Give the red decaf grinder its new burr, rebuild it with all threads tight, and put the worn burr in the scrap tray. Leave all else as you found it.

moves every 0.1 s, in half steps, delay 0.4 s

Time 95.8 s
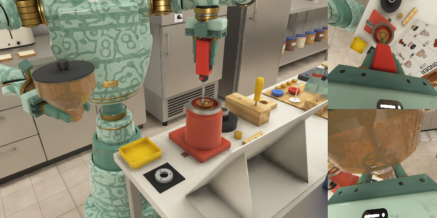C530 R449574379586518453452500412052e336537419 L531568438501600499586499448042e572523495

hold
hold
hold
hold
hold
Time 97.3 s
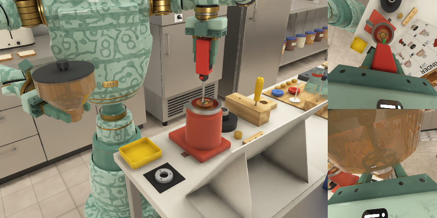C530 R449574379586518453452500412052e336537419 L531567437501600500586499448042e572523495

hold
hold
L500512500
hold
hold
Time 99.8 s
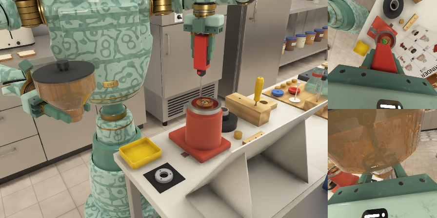C530 R449574379586518453452500412052e336537419 L530567446500600500586500449042e574522502

hold
L501514502
hold
hold
hold
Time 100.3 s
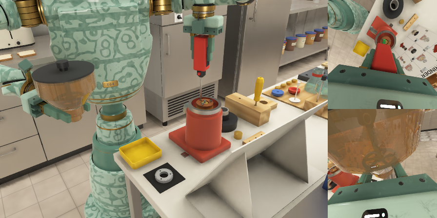C530 R449574379586518453452500412052e336537419 L530567446501600500586499449042e574523502

hold
hold
L500514500
hold
hold
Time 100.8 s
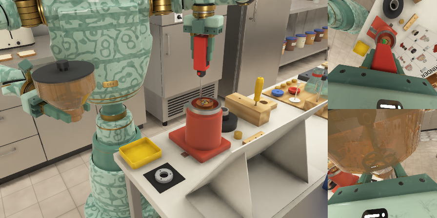C530 R449574379586518453452500412052e336537419 L530567446501600500586499449042e574523502

hold
L501514502
hold
hold
hold
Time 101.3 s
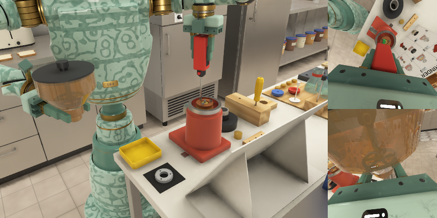C530 R449574379586518453452500412052e336537419 L530567446501600500586499448042e574523502

hold
hold
hold
hold
hold
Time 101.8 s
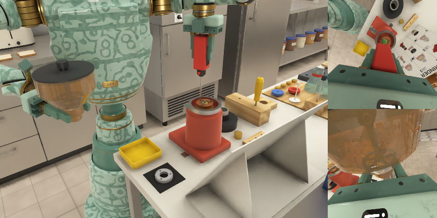C530 R449574379586518453452500412052e336537419 L530567446501600499586499449042e574523502

L500516500
hold
L501516502
L501514502
hold
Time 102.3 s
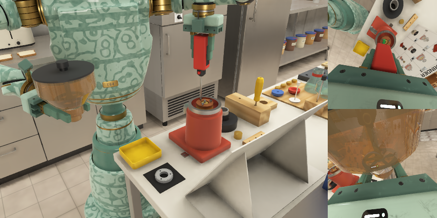C530 R449574379586518453452500412052e336537419 L530567446501600499586499449042e574523502

hold
hold
hold
hold
hold
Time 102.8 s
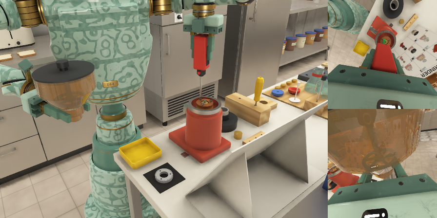C530 R449574379586518453452500412052e336537419 L530567446501600499586499449042e574523502

hold
hold
hold
hold
L501500502
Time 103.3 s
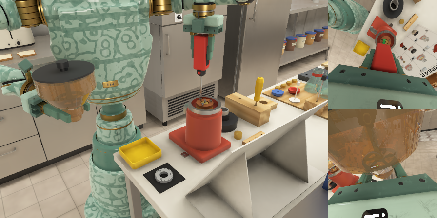C530 R449574379586518453452500412052e336537419 L530567446500600499586499449042e574523502

L501482502
L501442502
L504412500499494498500
L525436492499468498500
L549478482500440500500
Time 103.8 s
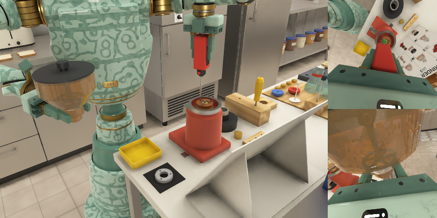C530 R449574379586518453452500412052e336537419 L530566447500600500586500449042e574523503

L567522474501422502500
L575550471499414503500
L573564472498410501500
L570568475498408501500
L558578478498406501500
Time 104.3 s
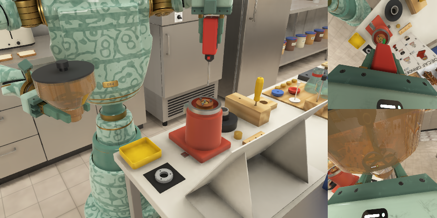C530 R449574379586518453452500412052e336537419 L538554444500600500598500478042e573516503

L543588484498406501500
L524594490498406501500
L506596498498412501500
L490578502500430500500
L479552507500452500500
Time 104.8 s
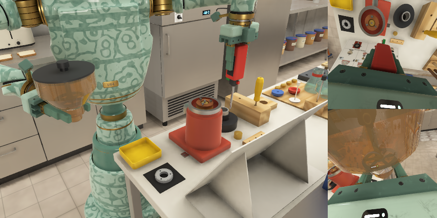C530 R449574379586518453452500412052e336537419 L556575437500600500579500561042e574523506

L477524507498474501500
L479506507
L481498506
L483498505
hold
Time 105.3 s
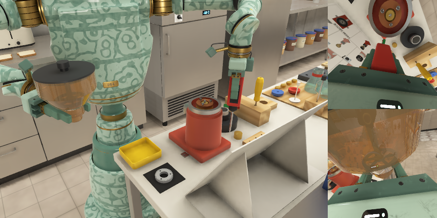C530 R449574379586518453452500412052e336537419 L556596437500600500526500597042e575529505

hold
hold
L518496497
L536496498500506500500
L538494534499536498500
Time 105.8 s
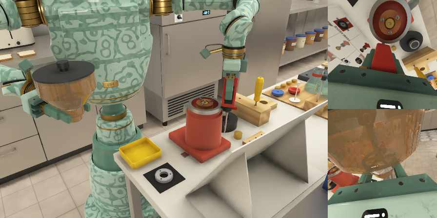C530 R449574379586518453452500412052e336537419 L552596438500600500524500597042e575529505

L534490572499568498500
L531488591499580498500
L530490594501582497500
L531492591501584497500
L531492591501584497500
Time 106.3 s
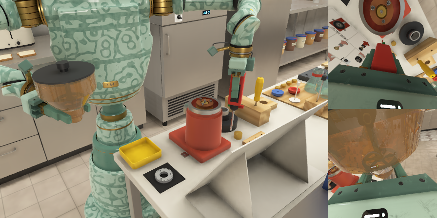C530 R449575379586518453452500412052e336537419 L559596442500600499543500590042e575529510

L530490594501584497500e476504594
L530490594502584499500e469510593
L531490591502584499500e463514589
L533490590501584497500e456518583
L531492591501584497500e451522581
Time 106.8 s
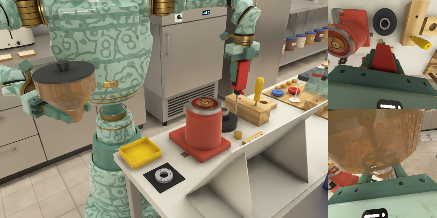C530 R449574379586518453452500412052e336537419 L568593468501600499595500532042e573530537

L529492592501582497500e446526574
L531490591501582497500e445526566
L529490585501578497500e447530555
L518494553501548497500e467518531
L507498517502516499500
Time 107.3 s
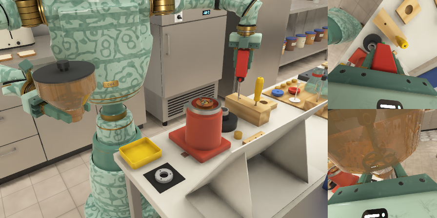C530 R449574379586518453452500412052e336537419 L576591493500600499589500454042e561534561

L501498502
L500496500500500500500
L498496501
hold
hold
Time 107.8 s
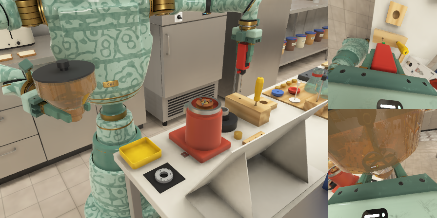C530 R449574379586518453452500412052e336537419 L581590507500600500560500420042e551540572

hold
hold
hold
L502514499
L503530497
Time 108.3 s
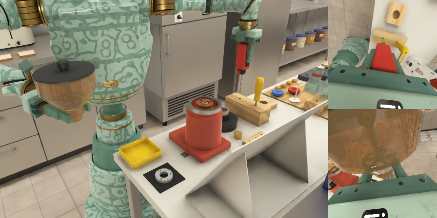C530 R449574379586518453452500412052e336537419 L581590507500600500560500420042e551539572

L501530497
L500522500e497516499
L499518503
L499520503
L500528500
L502538499e497522497
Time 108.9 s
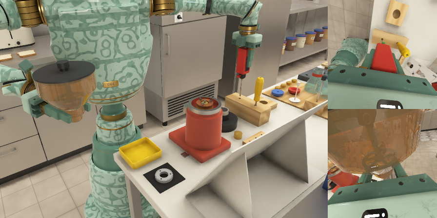C530 R449574379586518453452500412052e336537419 L581595507500600500560500420042e551541572

L502544499
L500546500
L500538500
L500524500
L500508500
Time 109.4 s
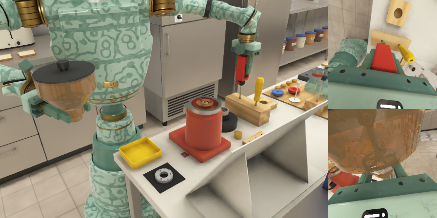C530 R449574379586518453452500412052e336537419 L581604507500600500560500420042e551545571

hold
hold
L500500500499500498521
hold
hold
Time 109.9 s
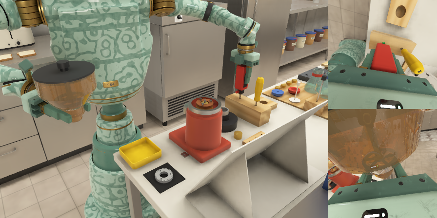C530 R449574379586518453452500412052e336537419 L581613507500600500560500420042e550548571

hold
L499474503500498500500e498494505
L499430503500494500500e500480506
L496404500501490502500e507462506
L491398493501490502500e513452501
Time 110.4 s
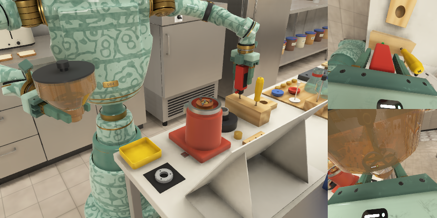C530 R449574379586518453452500412052e336537419 L582613507501600500560500420063e550548571

L475424471501490502500e524456486
L453468439501490502500e536472468
L438500419501490502460
L436508414501490502460
L434508415501490502471
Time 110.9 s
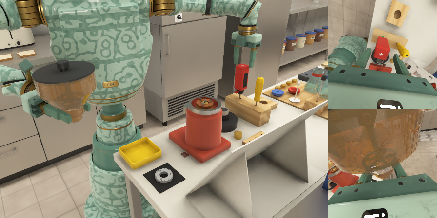C530 R449574379586518453452500412052e336537419 L580592505501600499566499424063e551541572

L434508415498490501500
L434508415498490501500
L434508415501490502500
L434508415501490502500
L434508415498490501500
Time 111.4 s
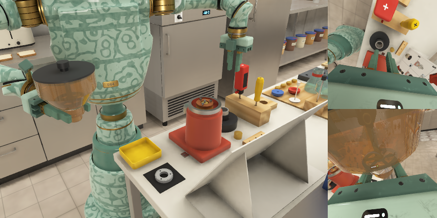C530 R449574379586518453452500412052e336537419 L564592483501600500573500431022e564534557

L436508414498490501500e516488381
L436508414498490501500e503486377
L435506412498490501500e493486378
L434508413498490501500e483490380
L449506435498492501500e484492414
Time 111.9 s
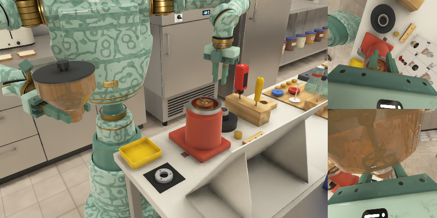C530 R449574379586518453452500412052e336537419 L547595459500600500579500439022e575530527

L476502469
hold
hold
hold
hold
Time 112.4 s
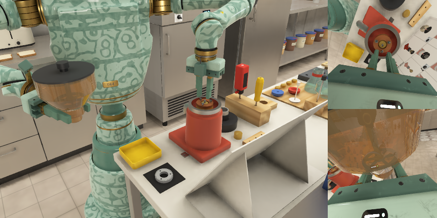C530 R449575379586518453452500412052e336537419 L531597438501600500584500446022e573526496

hold
hold
L499512503
L498526501
L498528501
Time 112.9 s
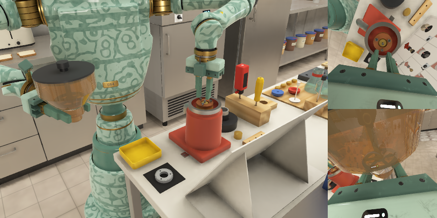C530 R449574379586518453452500412052e336537419 L531597438500600500584500446022e572526495

L501522502
L501512502
hold
hold
L500500500500500500496
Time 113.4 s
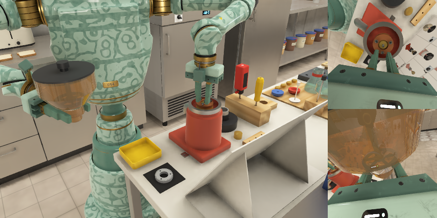C530 R449574379586518453452500412052e336537419 L531602438500600500584500446022e572528494

hold
L499498503500500500496
L499498503
L501498502500500500496
hold
L500500500500500500497
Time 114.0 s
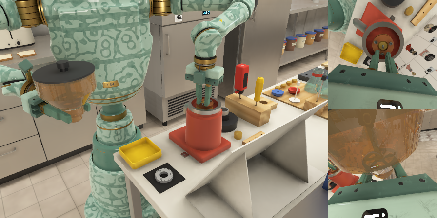C530 R449574379586518453452500412052e336537419 L531603438500600500584500445018e572529494

hold
hold
hold
L499498503500488500500
L499494503500474500500
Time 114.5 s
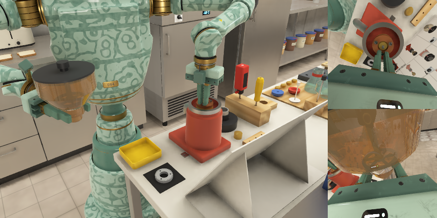C530 R449574379586518453452500412052e336537419 L531603438500600500584500445008e572529494

L500492500500462500500
L500490500500454500500
L499476503500470500500
L499456503
L494430496
L488426488
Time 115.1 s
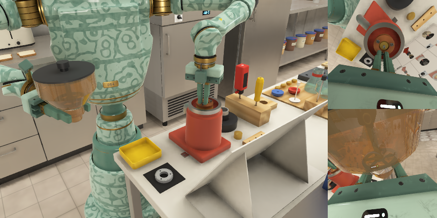C530 R449574379586518453452500412052e336537419 L531602438501600500592499461008e572528494

L474480469500504500500
L461544453500508500500
L457576449501510502500
L457582449500510500500
L456582451498508501500
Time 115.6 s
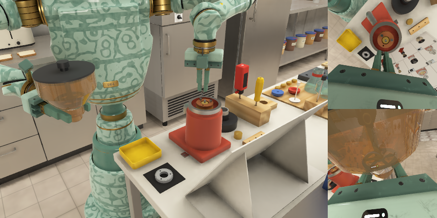C530 R449574379586518453452500412052e336537419 L530589436501600499597499474008e572522494

L456582451498508501500
L458584450498508501500
L457584449498508501500e448548443
L457582449497510499500
L458582450497510499500
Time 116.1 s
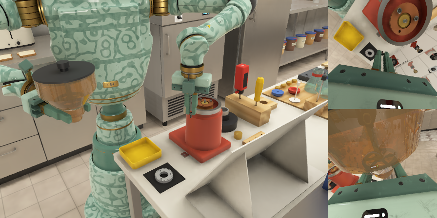C530 R449574379586518453452500412052e336537419 L519607423500600501594500467008e564531475

L458584450496508502500
L459578454496508502500
L474548474
L490514491
L500500500
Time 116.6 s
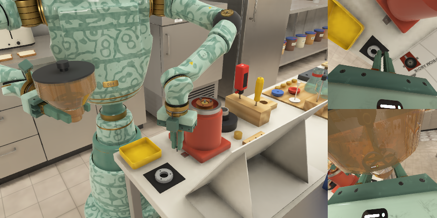C530 R449574379586518453452500412052e336537419 L508630409501600501591500459008e548545460

L501500502
hold
hold
L500500500
hold
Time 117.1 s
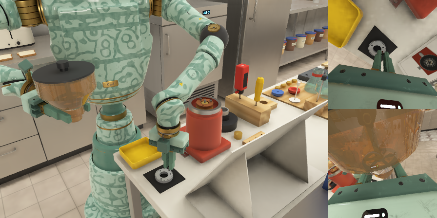C530 R449574379586518453452500412052e336537419 L502640403500600500590500456008e539552455

hold
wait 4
L502508504
L503514507
L503516507
L502514506
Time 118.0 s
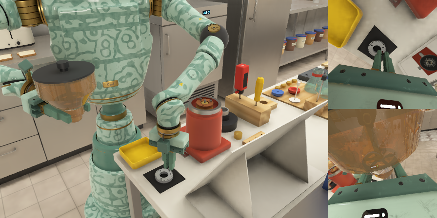C530 R449574379586518453452500412052e336537419 L502641403500600500590500456008e539553455

L502512504
L501508502
L500506500
L500506500
hold
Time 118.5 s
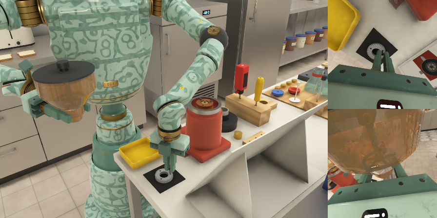C530 R449574379586518453452500412052e336537419 L503644404500600500590500456008e539555456

hold
hold
hold
hold
hold
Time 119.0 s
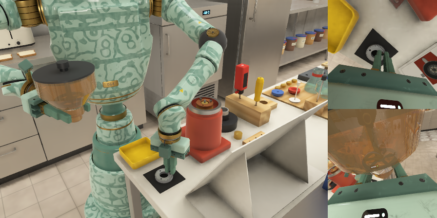C530 R449574379586518453452500412052e336537419 L503646404500600500590500456008e539556456

hold
L501502502
L500504500500500500514
L500504500
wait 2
L499492503
L499456503
L502418504
